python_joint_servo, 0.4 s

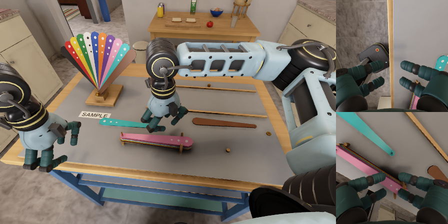R joints 98 48 -89 119 -82 94 -28, 396 -144 79, -1 -2 -100, 17 -99 1, 21, tips 19 -18 110, 19 19 109, -19 19 109, -19 -19 110. L joints 120 42 -113 114 -70 80 34, 415 139 84, -1 1 -100, 85 -53 -2, 28, tips 19 22 109, 19 -22 109, -19 -22 109, -19 22 109. Torso joints 621. Head -24 48. Camera 126 -33 460, 61 -27 -74, -41 -91 0
right.servo_j([1.717, 0.831, -1.558, 2.079, -1.424, 1.646, -0.484])
right.gripper.move(0.021)
right.move_thumb(0.019, -0.018, 0.110)
right.move_index(0.019, 0.019, 0.109)
right.move_middle(-0.019, 0.019, 0.109)
right.move_ring(-0.019, -0.019, 0.110)
left.servo_j([2.100, 0.733, -1.977, 1.988, -1.221, 1.401, 0.588])
left.gripper.move(0.028)
left.move_thumb(0.019, 0.022, 0.109)
left.move_index(0.019, -0.022, 0.109)
left.move_middle(-0.019, -0.022, 0.109)
left.move_ring(-0.019, 0.022, 0.109)
torso.move(0.621)
head.move(-0.420, 0.830)

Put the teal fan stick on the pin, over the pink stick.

right.servo_j([1.727, 1.203, -1.558, 2.232, -1.434, 1.677, 0.137])
right.move_thumb(0.019, -0.018, 0.109)
right.move_index(0.019, 0.018, 0.109)
right.move_ring(-0.019, -0.018, 0.110)
left.servo_j([1.955, 0.307, -1.904, 1.497, -1.184, 1.400, 0.541])
left.move_thumb(0.019, 0.022, 0.108)
